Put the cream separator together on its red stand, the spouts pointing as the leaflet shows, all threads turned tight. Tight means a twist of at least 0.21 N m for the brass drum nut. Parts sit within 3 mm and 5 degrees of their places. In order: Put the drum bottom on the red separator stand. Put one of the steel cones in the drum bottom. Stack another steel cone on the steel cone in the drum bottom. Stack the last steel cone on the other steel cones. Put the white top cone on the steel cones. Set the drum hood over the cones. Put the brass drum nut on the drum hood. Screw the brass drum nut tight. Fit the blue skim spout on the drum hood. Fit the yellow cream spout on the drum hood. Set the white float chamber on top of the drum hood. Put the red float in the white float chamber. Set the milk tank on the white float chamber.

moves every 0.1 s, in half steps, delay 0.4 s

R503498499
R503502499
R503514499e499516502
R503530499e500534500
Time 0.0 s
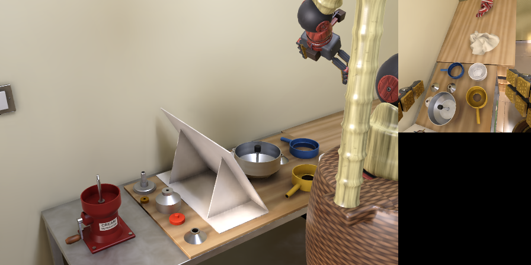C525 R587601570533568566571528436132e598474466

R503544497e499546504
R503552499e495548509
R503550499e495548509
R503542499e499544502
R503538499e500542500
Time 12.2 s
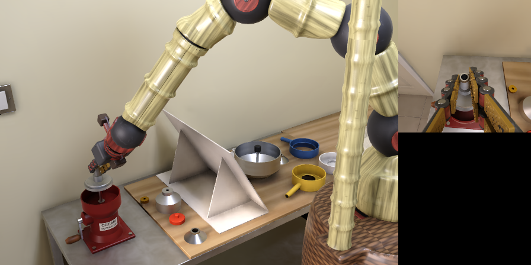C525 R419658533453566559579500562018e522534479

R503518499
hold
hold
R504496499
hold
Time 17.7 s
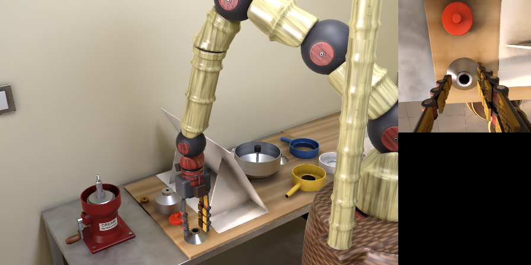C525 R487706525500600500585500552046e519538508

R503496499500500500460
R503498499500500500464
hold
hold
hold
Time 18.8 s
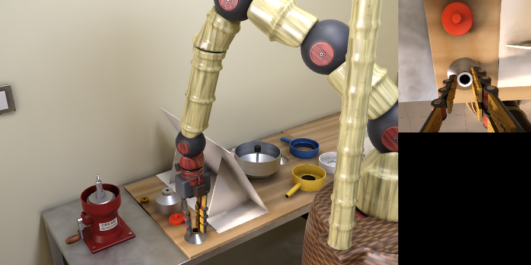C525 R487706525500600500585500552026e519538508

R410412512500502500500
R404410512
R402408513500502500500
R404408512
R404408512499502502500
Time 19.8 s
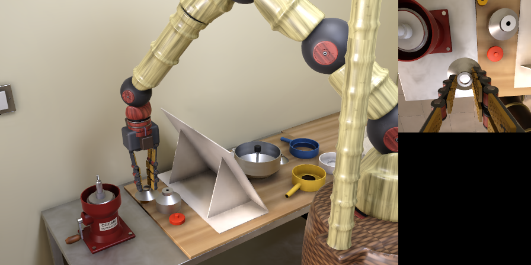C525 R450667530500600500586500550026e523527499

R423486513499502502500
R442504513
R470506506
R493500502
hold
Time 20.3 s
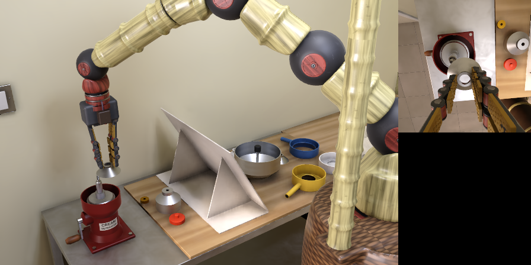C525 R424651533501600500587500549026e515535498

hold
hold
hold
R501498498
R501498498
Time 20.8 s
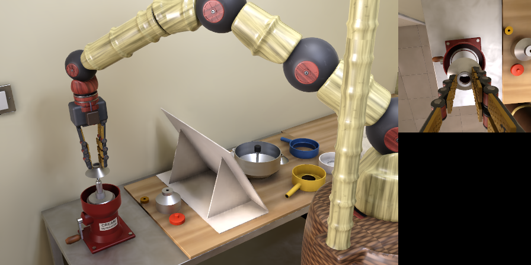C525 R418652534500600500588500548026e510542499

hold
hold
hold
R504516499
R504536501
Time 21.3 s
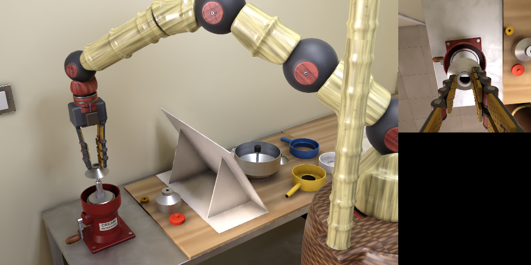C525 R418653534500600500588500548026e510543499

R504546499
R502538501
R503528499
R505518498
R505514498
R505518498
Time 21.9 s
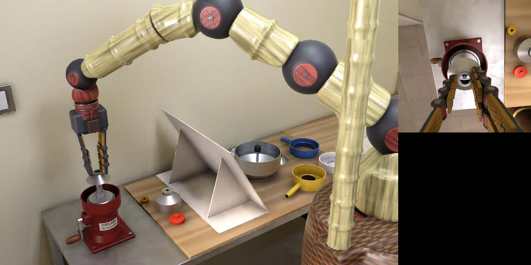C525 R418659534500600500588500548026e508546500

R503526499
R503530499
R503530499
R503522499
hold
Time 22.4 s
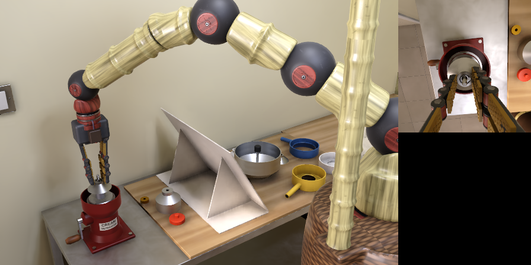C525 R418666534500600500588500548026e507549501

R504498499
hold
hold
R503498499500500500516
hold
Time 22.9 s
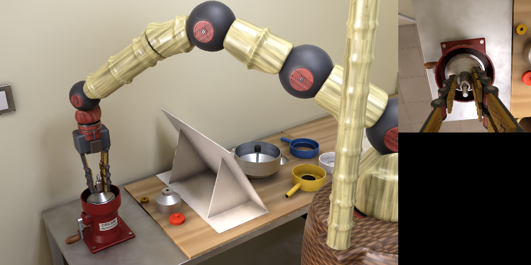C525 R417673534500600500588500548026e505552501

hold
hold
hold
hold
hold
R504496499
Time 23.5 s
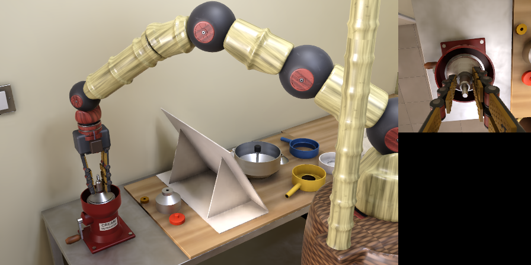C525 R417673534500600500588500548031e505553501

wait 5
R505492498
hold
hold
hold
hold
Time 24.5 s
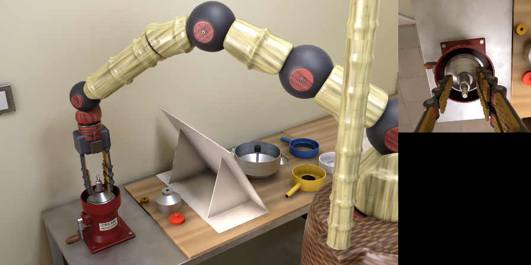C525 R418673534500600500588500548042e505553501

R503460499
R504424499500500500504
R511406504
R526418511500504500500
R552436534500506500500
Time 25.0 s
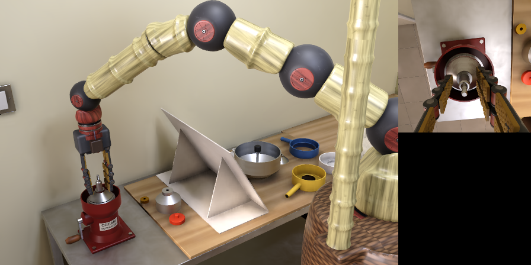C525 R418673534500600500588500548042e505552501

R578450554500508500500
R601462568500510500500
R608460573500510500500
R611460574499510497500
R610458574501512498500
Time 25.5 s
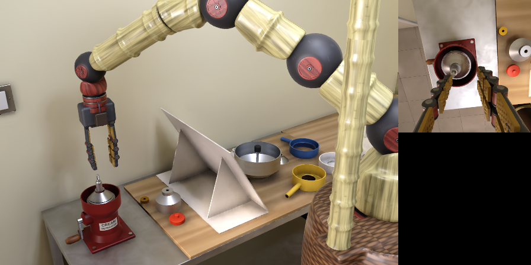C525 R425654539500600500589500546046e512540501

R610458574501512498500
R610456574501514498500
R609458575501514498500
R611464576501514498500
R613474577501516498500
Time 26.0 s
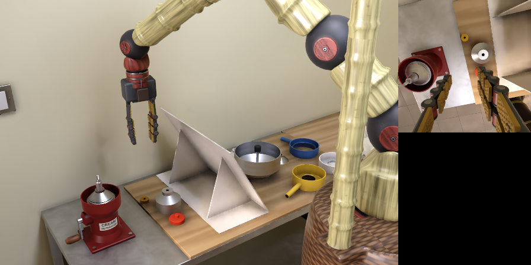C525 R453644559499600500593501537046e530525508

R614484577501516498500
R612500579501516498500
R610516578501514498500
R606534577501514498500
R603548573501514498500
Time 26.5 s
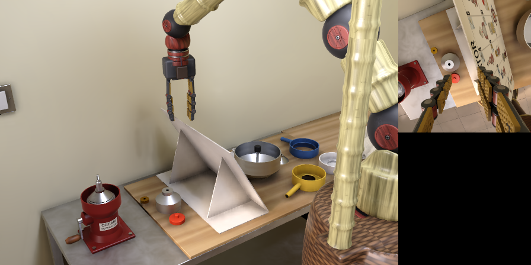C525 R481636579499600500597501524046e547515514

R599560572501516498500
R596566571501514498500
R596570569502514501500
R596568569502514501500
R598564571503514499500
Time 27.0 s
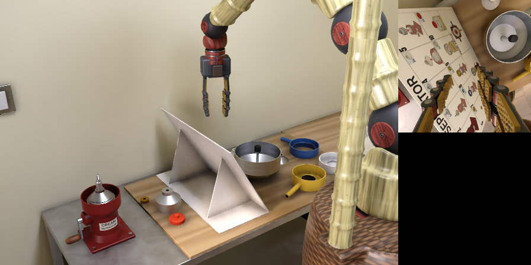C525 R509644600500600499599501511046e558517525

R598564571503514499500
R598564571503512499500
R597564573503512499500
R597566573503512499500
R594570568502510501500
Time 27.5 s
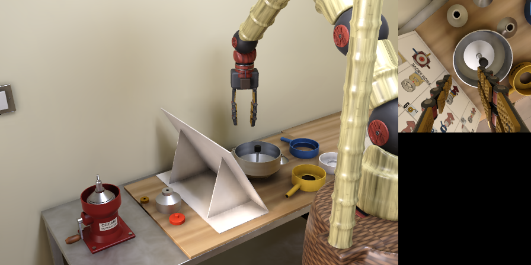C525 R533662619500600499600500498046e566527541

R584576551502510501500
R571580534503510499500
R549574511
R529560496503504499500
R512534491
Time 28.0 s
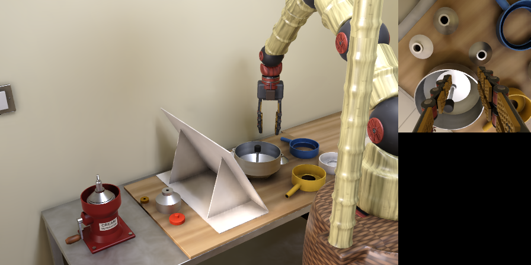C525 R558680637499600499599501487046e577542556

hold
R499496497
hold
hold
hold
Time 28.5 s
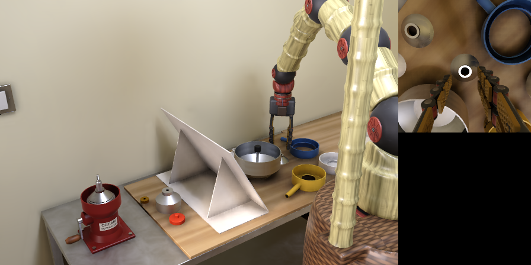C525 R568696640499600500598501483046e583554564

R497496497
R494496498
hold
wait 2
R503520497
R504542499500502500500
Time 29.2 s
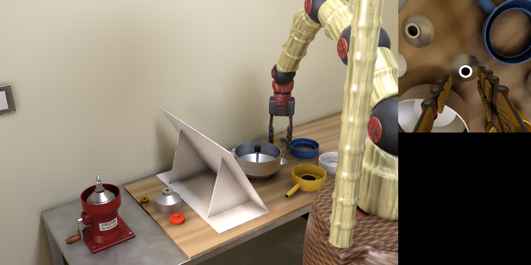C525 R568696640500600500598500483046e582554564

R505548498
R502530501
R501516496
R499506496
hold
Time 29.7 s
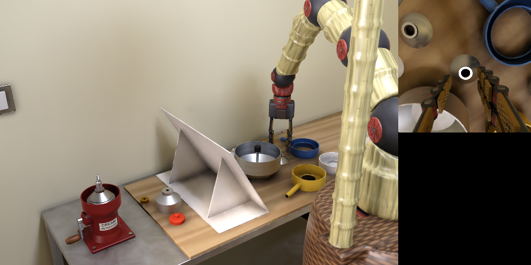C525 R568700640500600500598500482046e582558565

hold
R498496499500500500460
R501496498500500500460
R501496498500500500460
hold
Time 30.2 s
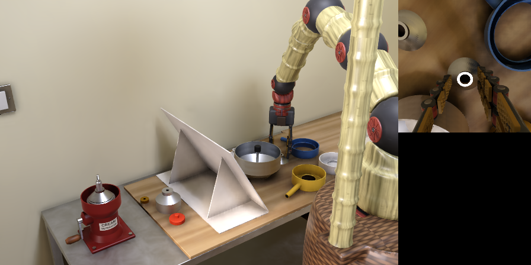C525 R568706640500600500598500482046e582561567

R499496497501500498460
hold
hold
hold
hold
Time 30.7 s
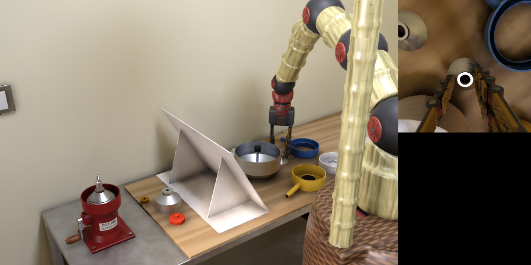C525 R568706640500600500598500482033e582561567

hold
R503466499
R502434501500498500500
R500398506
R495384502499498502500
R474378495
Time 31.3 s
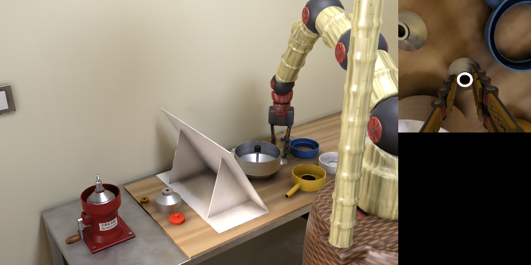C525 R568706640500600500598500482026e582561567

R451386478498498499500
R426402458499496497500
R409416440
R401430426500496500500
R402434424
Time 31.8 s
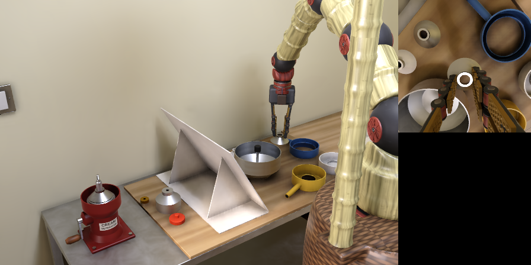C525 R567682641499600501599501483026e583546559

R402436424497498501500
R402438424497498501500
R403436427497496501500
R405432427
R404428429499496502500
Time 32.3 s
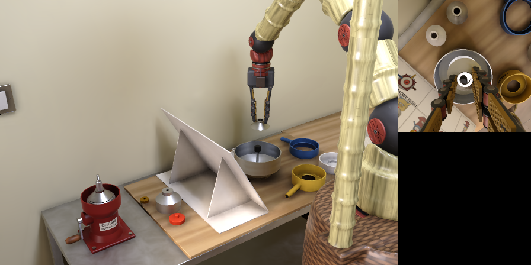C525 R544661626500600501599500486026e572529544

R404428429
R403434427499496502500
R401442426497496501500
R397456425498496499500
R394468423499496502500
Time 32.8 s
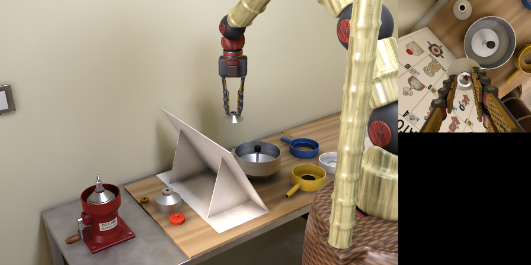C525 R519644607500600501599500488026e563518529

R391484420499496502500
R393494421
R393510419499498502500
R394520421499496502500
R396532422
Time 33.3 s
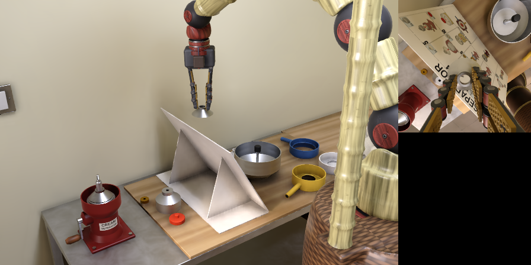C525 R492632587501600501600499492026e554514516

R396536424499496502500
R397540425
R397540425
R397538425499498502500
R397536425
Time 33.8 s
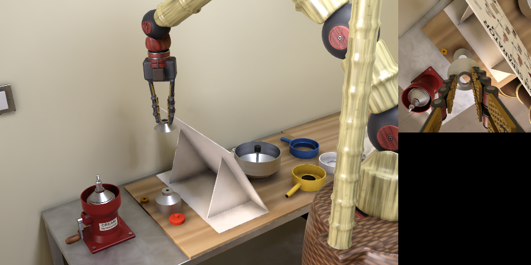C525 R463635566501600500600499495026e539519510

R402532429
R410528436501498504500
R428520446
R447514459
R472506477
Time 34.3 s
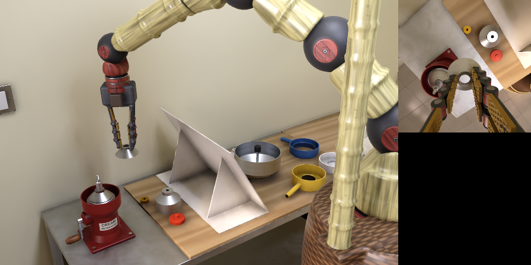C525 R435646547501600500600499497026e521532504

hold
hold
hold
hold
hold
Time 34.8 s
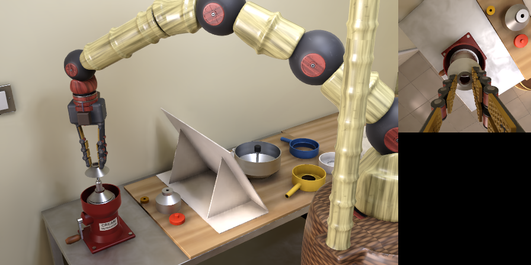C525 R417652534500600500600500497026e510543499

R504498499
R506496500
hold
hold
hold
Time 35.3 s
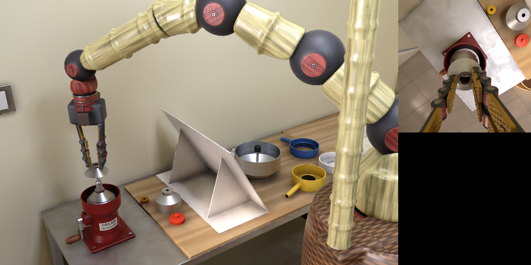C525 R417652534500600500600500497026e510543499

hold
R503516499
R503536499
R503546499
R502538501
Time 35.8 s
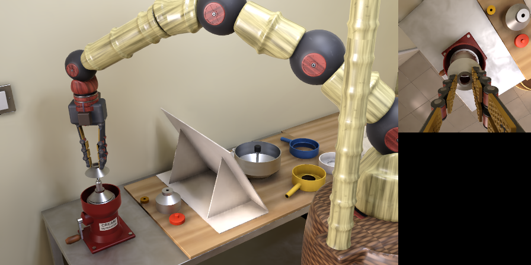C525 R418652534500600500600500497026e510543499

R504528499
R505520498500500500500
R505514498
R504514499
R503518499
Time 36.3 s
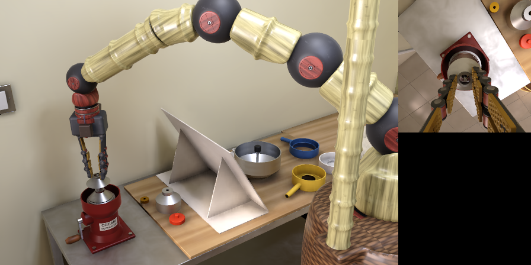C525 R417662535500600500600500497026e508548500

R503524499
R503524499
R504518499
R504508499
hold
